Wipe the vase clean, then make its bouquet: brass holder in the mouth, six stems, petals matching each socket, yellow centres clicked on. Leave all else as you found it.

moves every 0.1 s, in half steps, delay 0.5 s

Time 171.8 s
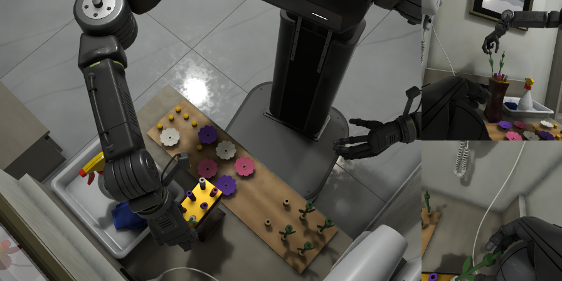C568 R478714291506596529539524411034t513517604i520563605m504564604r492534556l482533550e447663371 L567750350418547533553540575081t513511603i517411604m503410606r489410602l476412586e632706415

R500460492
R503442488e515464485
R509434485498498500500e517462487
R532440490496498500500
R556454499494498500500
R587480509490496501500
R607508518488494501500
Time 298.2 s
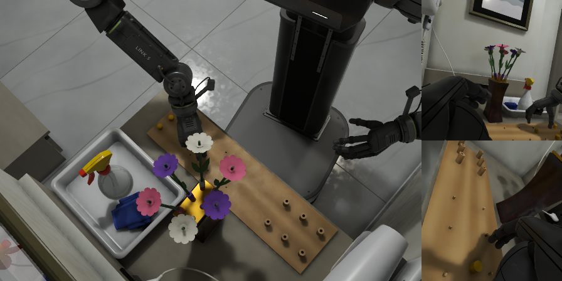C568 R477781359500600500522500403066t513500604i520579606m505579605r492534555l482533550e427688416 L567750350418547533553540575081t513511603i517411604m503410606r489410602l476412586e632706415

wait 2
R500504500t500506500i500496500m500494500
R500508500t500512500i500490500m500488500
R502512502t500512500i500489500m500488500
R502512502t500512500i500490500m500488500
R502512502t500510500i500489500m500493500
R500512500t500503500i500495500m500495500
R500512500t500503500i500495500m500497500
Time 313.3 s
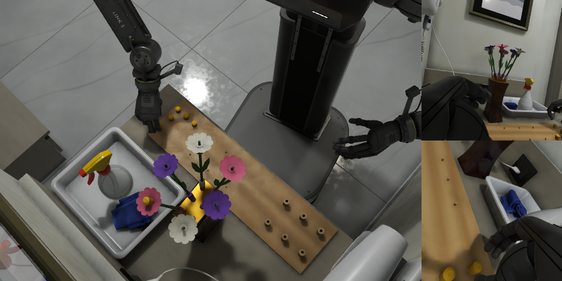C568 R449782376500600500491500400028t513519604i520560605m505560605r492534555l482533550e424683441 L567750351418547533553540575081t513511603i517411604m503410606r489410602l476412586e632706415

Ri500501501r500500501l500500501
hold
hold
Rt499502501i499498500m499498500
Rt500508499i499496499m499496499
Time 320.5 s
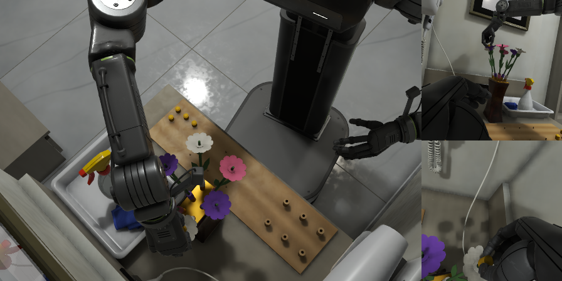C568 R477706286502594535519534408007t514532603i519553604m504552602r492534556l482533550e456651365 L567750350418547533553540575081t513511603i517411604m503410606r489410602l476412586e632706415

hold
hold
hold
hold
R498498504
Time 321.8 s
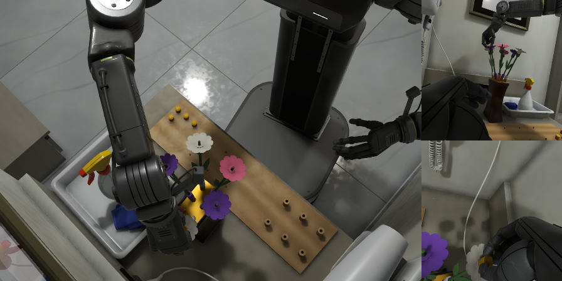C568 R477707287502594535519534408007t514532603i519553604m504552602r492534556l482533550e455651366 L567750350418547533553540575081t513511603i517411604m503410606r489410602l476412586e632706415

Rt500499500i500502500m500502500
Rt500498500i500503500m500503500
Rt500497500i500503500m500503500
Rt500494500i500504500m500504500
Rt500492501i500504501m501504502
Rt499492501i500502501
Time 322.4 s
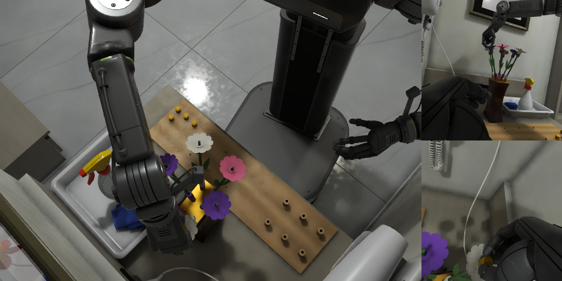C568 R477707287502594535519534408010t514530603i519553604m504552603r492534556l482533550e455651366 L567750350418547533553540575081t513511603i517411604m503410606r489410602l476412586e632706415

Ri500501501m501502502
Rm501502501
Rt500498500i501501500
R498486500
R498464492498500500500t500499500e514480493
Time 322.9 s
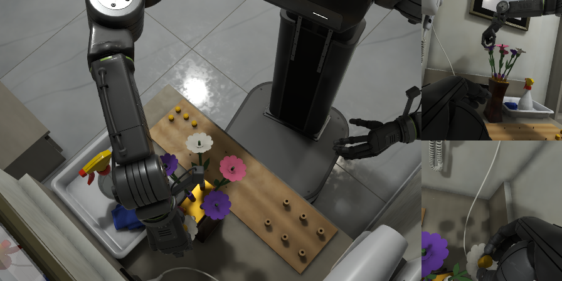C568 R477707287502594535519534408021t514524604i519559604m504557603r492534556l482533550e455651366 L567750350418547533553540575081t513511603i517411604m503410606r489410602l476412586e632706415

R496436492
R492414500496502500500
R487408525494502500500
R479416557494502500500
R473440592494502500500
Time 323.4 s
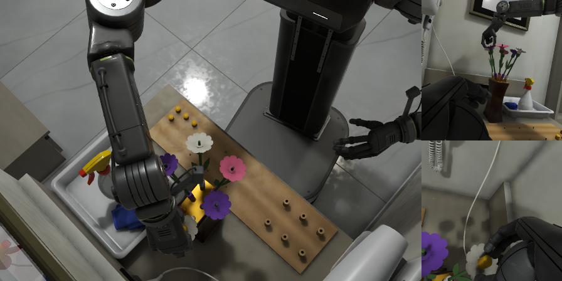C568 R477705286502594534519534408029t513518604i520560605m505560605r492534556l482533550e455650365 L567750350418547533553540575081t513511603i517411604m503410606r489410602l476412586e632706415

R468468620492504500500e397456604
R471498636492504500500e398466616
R476524644492504500500e406478621
R482546643492504500500
R487562639492506498500
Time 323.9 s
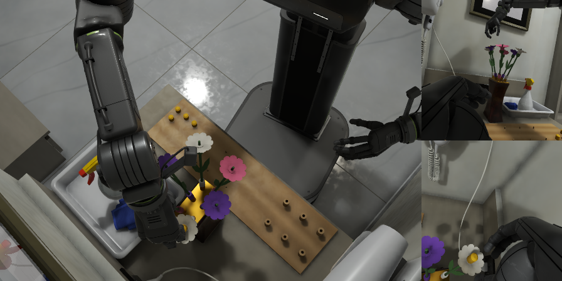C568 R474690292501595531518530406029t513518604i520561605m505560605r492534556l482533550e449640372 L567750350418547533553540575081t513511603i517411604m503410606r489410602l476412586e632706415

R491574633492506498500
R493582627490506501500
R494590620490504501500
R498598616490504501500
R502602610490504501500
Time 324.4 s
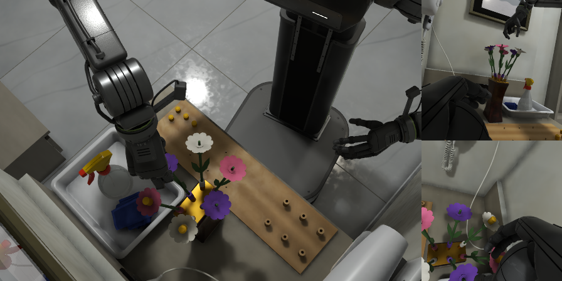C568 R470693316501597525514524404029t513518604i520561605m505560605r492534556l482533550e433636391 L567750350418547533553540575081t513511603i517411604m503410606r489410602l476412586e632706415

R506606604490506501500e476560573
R507610598490506501500
R509614594490506501500
R509616590490504501500
R511620586490504501500
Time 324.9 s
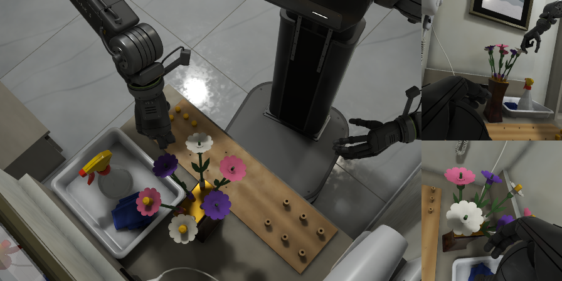C568 R468712342501599517510517402029t513518604i520561605m505560605r492534556l482533550e421646415 L567750350418547533553540575081t513511603i517411604m503410606r489410602l476412586e632706414

R510622580490504501500
R512626573490504501500e508580542
R512628567490504503500e512578531
R513632561490504503500e515580521
R515632555490504503500e521582511
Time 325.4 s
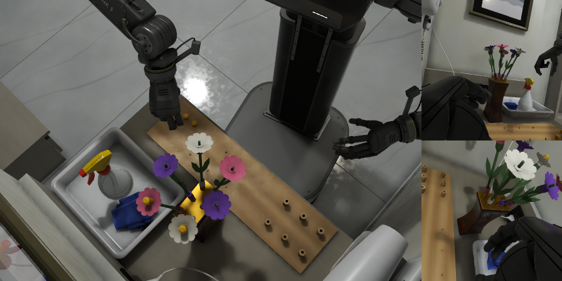C568 R470736360501600510506510401029t513518604i520561605m505560605r492534556l482533550e419661429 L567750350418547533553540575081t513511603i517411604m503410606r489410602l476412586e632706415

R515632547e524582503
R512618535494502500500e524574497
R507598522e522560493
R505566510496500500500e516542491
R502536504
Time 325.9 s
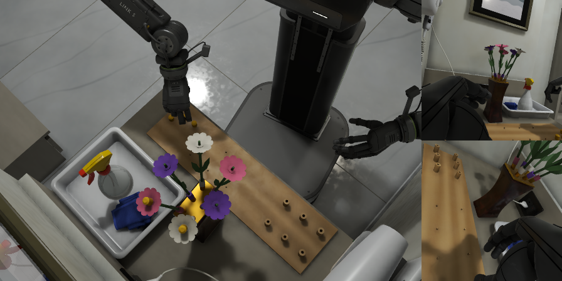C568 R472762373500600503503503400029t513518604i520561605m505561605r492534556l482533550e421677435 L567750351418547533553540575081t513511603i517411604m503410606r489410602l476412586e632706415

hold
hold
hold
R500500500
R500502500t500501500i500499500m500499500
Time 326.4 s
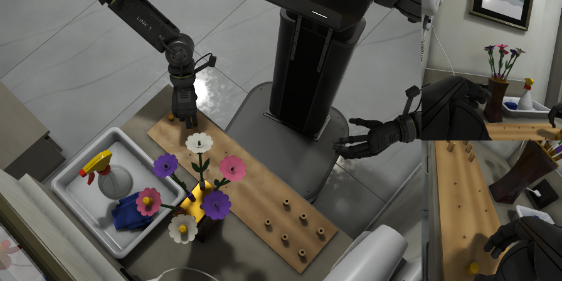C568 R474780377500600500502500400029t513518604i520561605m505560605r492534556l482533550e425688434 L567750351418547533553540575081t513511603i517411604m503410606r489410602l476412586e632706415

R500514500t500504499i499499500m500498499r500500499
R500528500t500501500i500499500m500499500r500500499
R502536500t500503500i500499500m500499500
R502536500t500507499i500497500m500497500r500500498l500500498
R500524502t500499500i500499500m500500501r500500501l501500500
Rm500501500r500500501l500500501
R500504502i500501500l500500501
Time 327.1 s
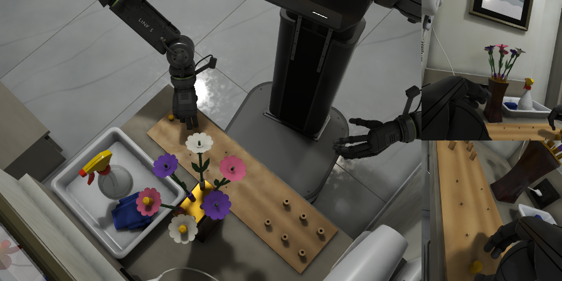C568 R474782377500600500502500400026t513520604i520560605m505559605r492534555l482533550e426690433 L567750351418547533553540575081t513511603i517411604m503410606r489410602l476412586e632706415

hold
hold
hold
hold
R502500498
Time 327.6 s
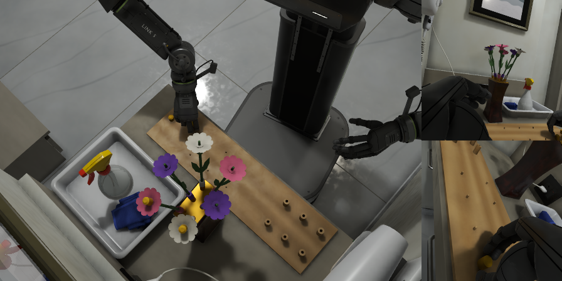C568 R474787378500600500502500400025t513521604i520558605m505559605r492534555l482533550e427693432 L567750351418547533553540575081t513511603i517411604m503410606r489410602l476412586e632706415

hold
hold
R500500498
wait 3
Rt500503500i499498500m499498500
Rt500504500i499496499m499496498
Rt500508499i499496499m499496499
Rt501508499i500496499m499496499
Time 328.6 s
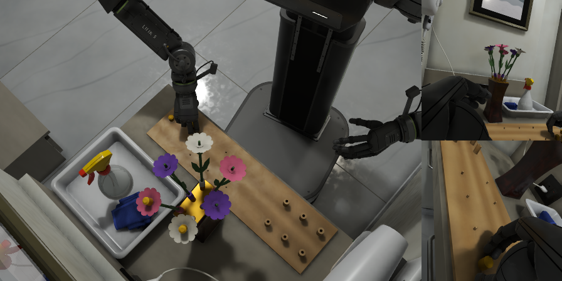C568 R474788377500600500502500400026t513520604i520559605m505559605r492534555l482533550e427693432 L567750351418547533553540575081t513511603i517411604m503410606r489410602l476412586e632706415

Rt501508499i500496499m499496499
Rt501507499i500496499m499496499
Rt501507498i499496498m500496498
Rt501509497m500496498
Rt500509497i499496499
Rm501496498
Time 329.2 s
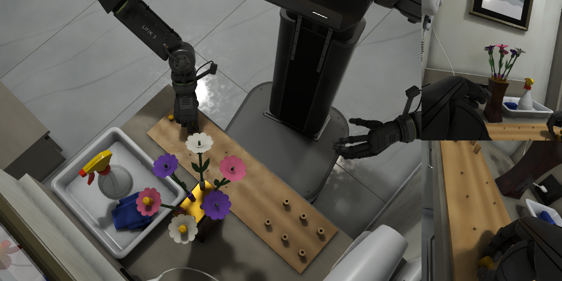C568 R474788377500600500502500400012t513529603i519553604m504554603r492534555l482533550e427693432 L567750351418547533553540575081t513511603i517411604m503410606r489410602l476412586e632706415

hold
hold
R500476500
R498450496500502498500
R487418489498502496500e477446519
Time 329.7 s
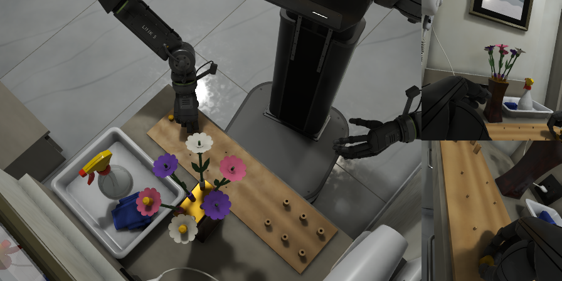C568 R474788377500600500502500400008t514532603i519553603m503551602r492534555l482533550e427693432 L567750351418547533553540575081t513511603i517411604m503410606r489410602l476412586e632706415

R477394481496504492500e471426528
R470378472495504490500
R468370464495506488500
R468368458493506486500
R467368454493506486500
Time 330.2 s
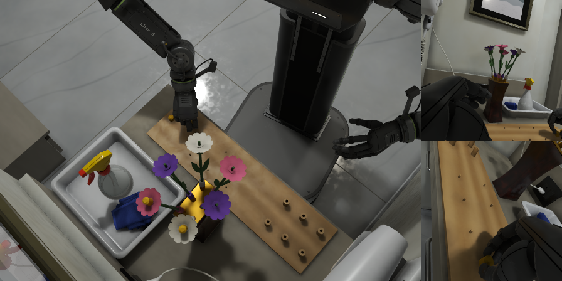C568 R473781377501600500501500400008t514531603i519553604m504551602r492534555l482533550e425689434 L567750351418547533553540575081t513511603i517411604m503410606r489410602l476412586e632706415

R469368450491506484500
R473370445491508484500e495436526
R477372441491508484500e495438516
R479374437491508484500
R482376431491508484500
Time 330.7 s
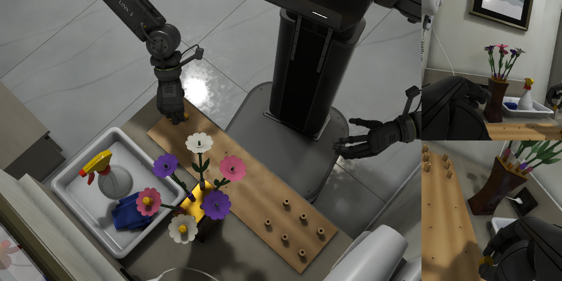C568 R467759371507600496498496400008t514531603i518553604m504551602r492534555l482533550e421676440 L567750351418547533553540575081t513511603i517411604m503410606r489410602l476412586e632706415

R484378429491508482500
R490380422491506482500
R494382418491506484500
R499388412493506484500e497448444
R505396406493508486500e498448432
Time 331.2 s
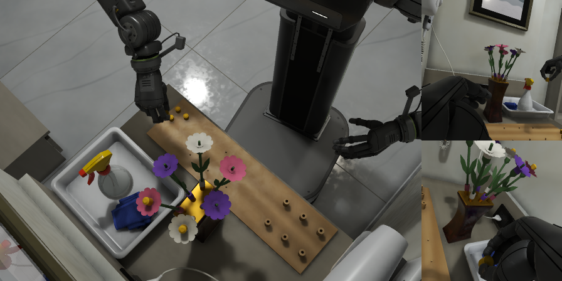C568 R462731357518598489491491401008t514531603i518553604m504551602r492534555l482533550e420661445 L567750351418547533553540575081t513511603i517411604m503410606r489410602l476412586e632706415

R511410397493506488500e502450418
R519428397493506488500e505462412
R525460407493504490500e507476413
R528492424496504492500
R525522449
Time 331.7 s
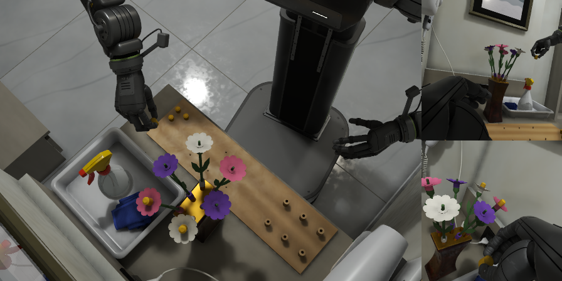C568 R460710343527595484486487402008t514531603i518553604m504551602r492534555l482533550e419654439 L567750351418547533553540575081t513511603i517411604m503410606r489410602l476412586e632706415

R520536469
R513530487
R508518496
hold
hold
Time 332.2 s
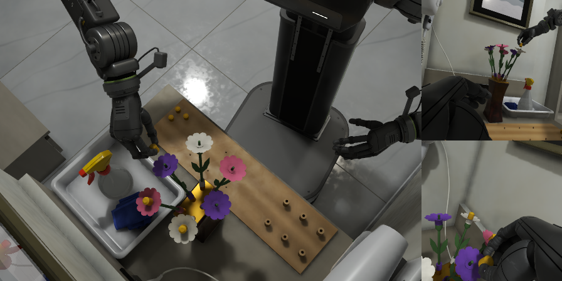C568 R464701323533592480482485403008t514531603i518553604m504551602r492534555l482533550e420647420 L567750350418547533553540575081t513511603i517411604m503410606r489410602l476412586e632706415

hold
hold
hold
hold
R500498504
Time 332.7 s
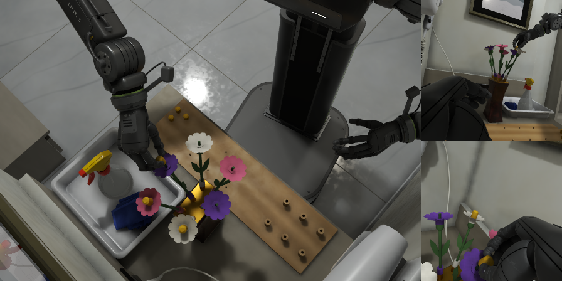C568 R466705320534592479482484403008t514531603i518553604m504551602r492534555l482533550e421649416 L567750350418547533553540575081t513511603i517411604m503410606r489410602l476412586e632706415

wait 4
R504500502
R504502502
R504504502
R504504500
R504504500
hold
R502502500
R502502502
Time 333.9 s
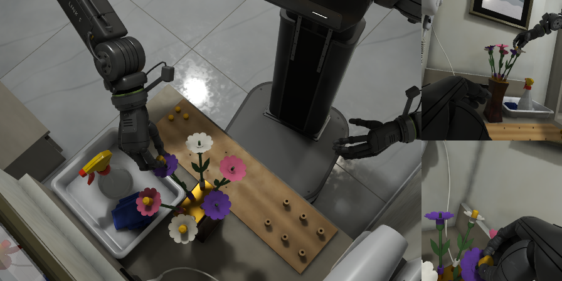C568 R466705321533592479482484403008t514531603i518553604m504551602r492534555l482533550e420650417 L567750350418547533553540575081t513511603i517411604m503410606r489410602l476412586e632706415

R502504502
R502504502
R504506500
R504506500
R504506500
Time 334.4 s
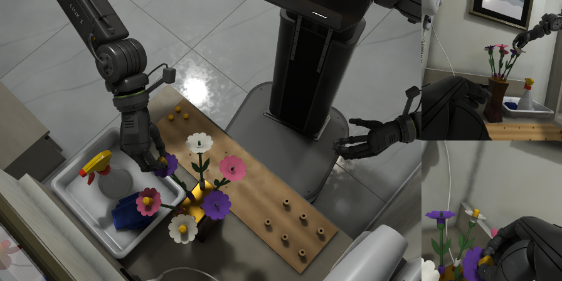C568 R466706320533592479481484403008t514531603i519553604m504551602r492534555l482533550e421650416 L567750350418547533553540575081t513511603i517411604m503410606r489410602l476412586e632706415

R504506500
hold
hold
hold
hold
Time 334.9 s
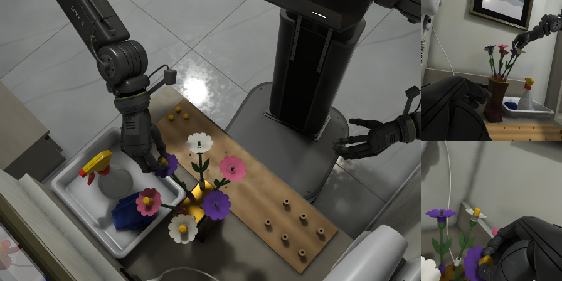C568 R467707320534592479481484403008t514531603i519553604m504551602r492534555l482533550e421651416 L567750350418547533553540575081t513511603i517411604m503410606r489410602l476412586e632706415

Rt500504499i500498500m500498499
Rt501500500i500499500m500499500
Rt500499500i500501500m500501500
Rt500498500i500502500m500502500
Ri500503500m500503500
Rt500498500i500503500m500503500
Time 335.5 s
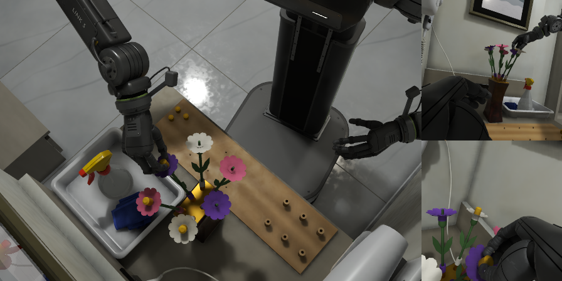C568 R467708320533592479482484403008t514531603i519553604m504551602r492534555l482533550e421652415 L567750350418547533553540575081t513511603i517411604m503410606r489410602l476412586e632706415

Rt499493500i500504500m500504501
Rt499492501i501503501m501504502
Rt499492501m501504502
Ri501502501
Rt500497500m501502501
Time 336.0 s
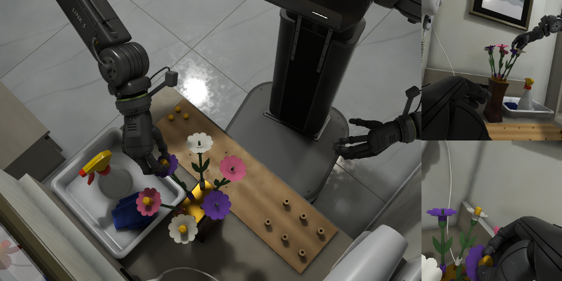C568 R467708320533592479482484403012t514529603i519555604m504553602r492534555l482533550e421652415 L567750350418547533553540575081t513511603i517411604m503410606r489410602l476412586e632706415

hold
R498488504t500499500
R492470508m500501500
R485456519
R480456533500500502500
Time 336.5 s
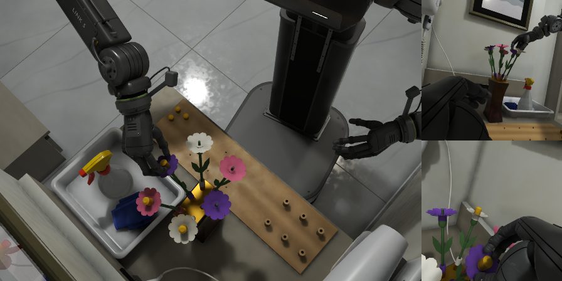C568 R467708320533592479482484403027t513520604i520560605m505559605r492534555l482533550e421652415 L567750350418547533553540575081t513511603i517411604m503410606r489410602l476412586e632706415

R473474556502498504500e493480562
R470502580504496508500e492496581
R471532598505494510500e493512593
R476558607507494512500
R482576607507494514500
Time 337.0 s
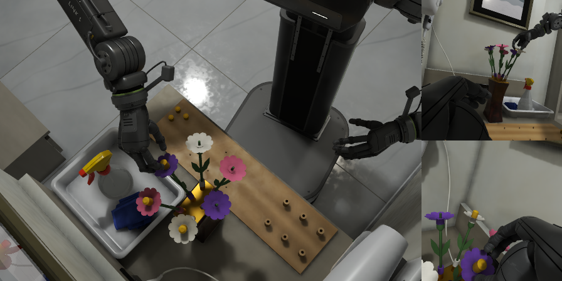C568 R465703322533592479481484403029t513518604i520560605m505561605r492534555l482533550e420649419 L567750350418547533553540575081t513511603i517411604m503410606r489410602l476412586e632706415

R487590603509494514500
R493598598509492516500
R499602594509492516500
R503606590509492516500
R509610588509492518500
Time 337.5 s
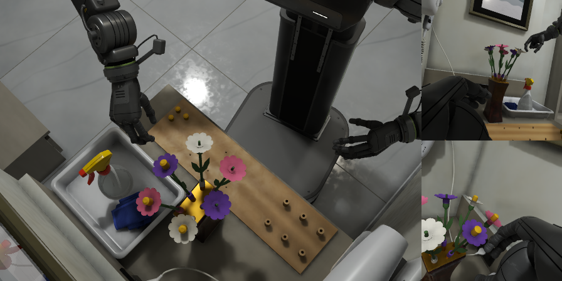C568 R460707338528594482485486402029t513518604i520560605m505561605r492534555l482533550e419650433 L567750350418547533553540575081t513511603i517411604m503410606r489410602l476412586e632706414

R512612583509492518500
R516614579509492518500
R520616575509492516500
R524618569509492516500
R527620565509492514500
